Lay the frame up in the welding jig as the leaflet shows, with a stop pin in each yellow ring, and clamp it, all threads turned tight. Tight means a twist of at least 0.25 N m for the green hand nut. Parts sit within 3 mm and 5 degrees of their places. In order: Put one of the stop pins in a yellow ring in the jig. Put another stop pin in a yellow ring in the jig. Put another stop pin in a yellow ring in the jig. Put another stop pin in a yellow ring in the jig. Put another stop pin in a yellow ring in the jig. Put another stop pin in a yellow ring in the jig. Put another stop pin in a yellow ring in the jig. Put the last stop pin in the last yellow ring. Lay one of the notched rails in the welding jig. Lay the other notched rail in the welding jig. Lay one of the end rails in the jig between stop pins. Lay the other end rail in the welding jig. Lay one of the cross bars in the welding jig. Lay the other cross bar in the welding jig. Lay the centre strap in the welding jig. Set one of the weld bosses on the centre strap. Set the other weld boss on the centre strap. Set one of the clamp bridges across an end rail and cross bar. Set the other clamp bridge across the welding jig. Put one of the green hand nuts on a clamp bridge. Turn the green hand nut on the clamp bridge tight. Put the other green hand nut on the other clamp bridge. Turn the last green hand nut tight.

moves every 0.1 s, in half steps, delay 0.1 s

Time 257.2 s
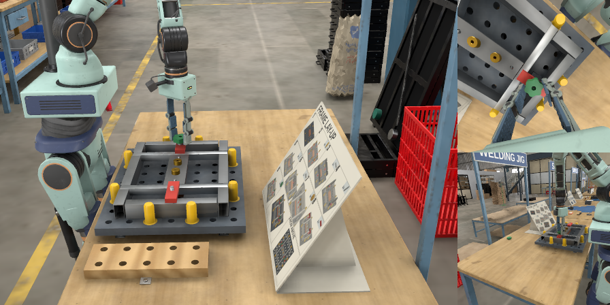C525 R462645596500600499427501568043e441504645

R500500500500524500500
hold
hold
R500498500500510500500
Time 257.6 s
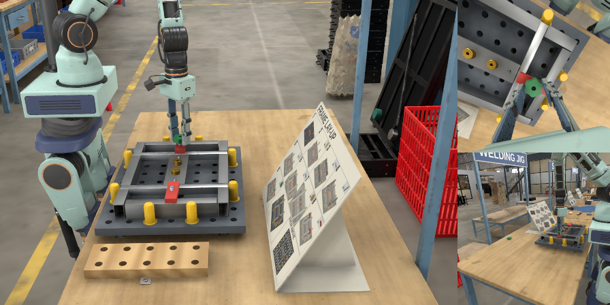C525 R462645596500600499434501575042e442505646

R500498500500518500500
R500498500500518500500
R499498497500514500500
hold
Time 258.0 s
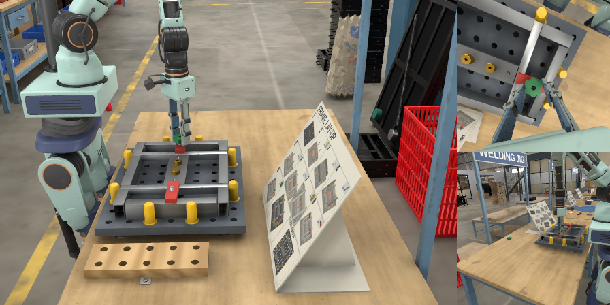C525 R462645596500600499441501581041e442506647

R498498499500506500500
hold
hold
R498498499500502500514
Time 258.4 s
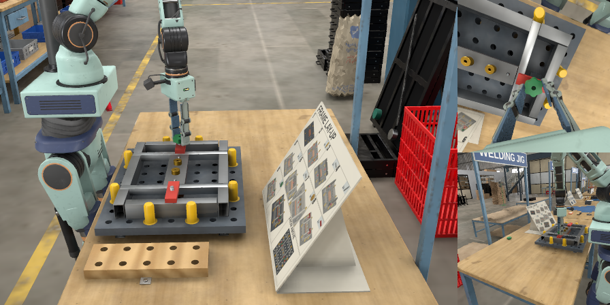C525 R462645596500600500443500582041e442506647

hold
hold
hold
R500498500
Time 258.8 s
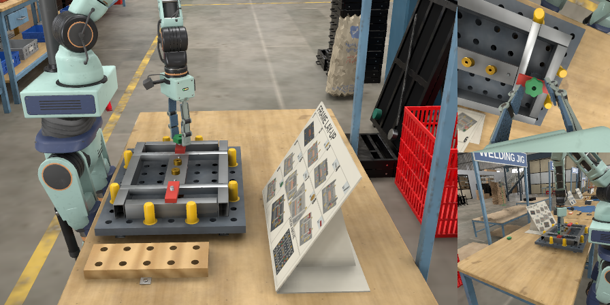C525 R462645596500600500444500583055e442506647

R500488500
R504476501500500500505e483492515
R522462503501500498500e476490520
R547454506502500497500e479490517
